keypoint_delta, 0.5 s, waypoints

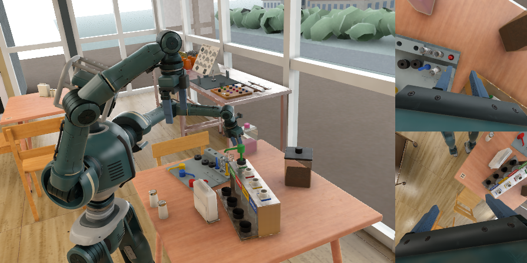R -91 337 976, 0 100 0, 30 0 95, 110. L 149 783 1657, 24 96 17, 56 0 -83, 42. Base. Camera 1804, -3 38 92, 100 8 0

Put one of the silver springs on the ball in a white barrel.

L400575545523490516523490515 B500500500
